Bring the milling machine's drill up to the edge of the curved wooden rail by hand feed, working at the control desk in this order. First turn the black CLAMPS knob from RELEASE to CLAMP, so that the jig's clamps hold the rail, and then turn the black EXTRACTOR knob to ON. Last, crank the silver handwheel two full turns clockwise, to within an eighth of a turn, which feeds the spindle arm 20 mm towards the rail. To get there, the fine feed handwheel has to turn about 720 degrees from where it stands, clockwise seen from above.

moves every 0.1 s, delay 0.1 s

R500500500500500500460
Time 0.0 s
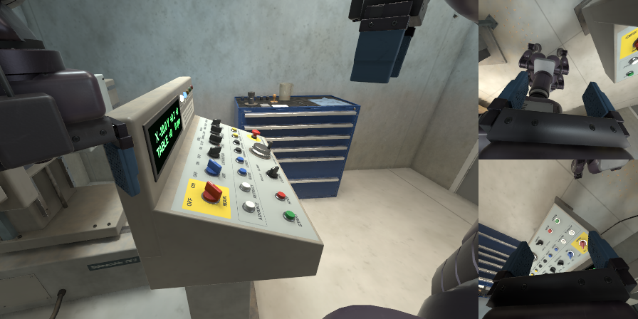C527 R547505323499600500436500424094e622501317 L463530285500600500564500577094e394499235

R500503504500502500460
R499508511500504501460e500508505
R498517522500509502500e500517509
R496525533499515503500e499524513
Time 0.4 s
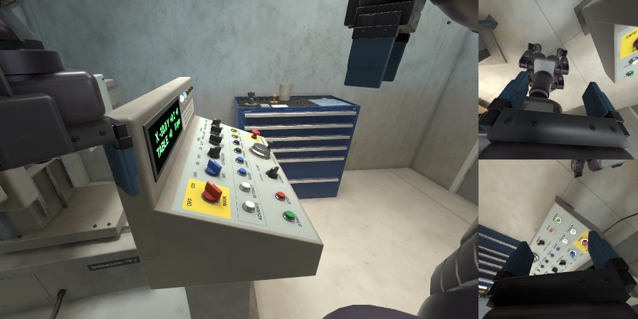C527 R546508328498600500431499428085e622504319 L463530285500600500564500577094e394499235

R494534542498522505460e502521506
R492539548498528506464e503519504
R493542552497533507500e502516503
R492543553496536507500e500516506
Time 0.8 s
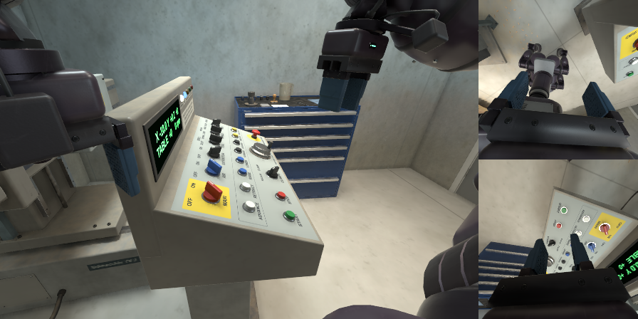C527 R543523347490599498410490458034e623512321 L463530285500600500564500577094e394499235

R491545554495538508500e498515507
R491545553494538508500e496514509
R491546552493538508500e493514512
R491547551492537507500
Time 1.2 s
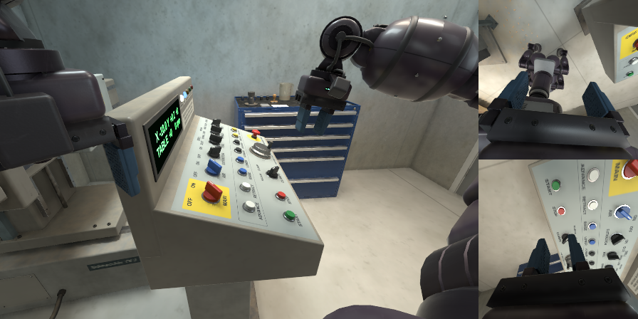C527 R540542368478598497403479511034e621518325 L463530284500600500564500577094e394499235

R489549549491535507500
R489550547491532506500
R488549541492527505500
R488547532493522504500e483502518
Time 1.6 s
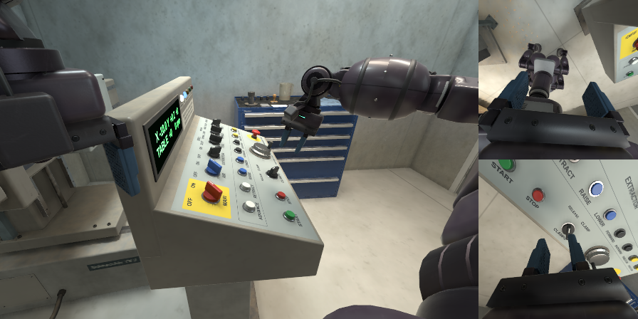C527 R536562387469595496419476554034e615517332 L463530284500600500564500577094e394499234

R489539521496514503500
R491528510499506502500
R495516503
R497507500
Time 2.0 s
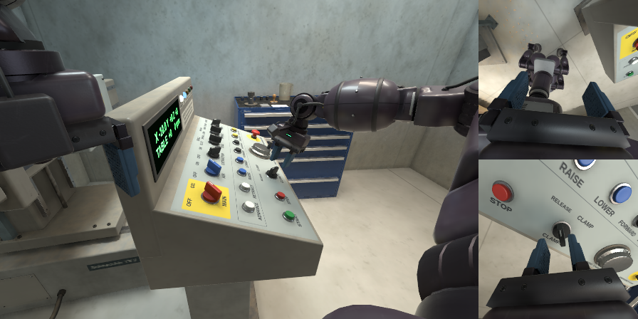C527 R532575393466594496427476564034e610518336 L463530285500600500564500577094e394499234

hold
R500500500
hold
R498503502
R496509504
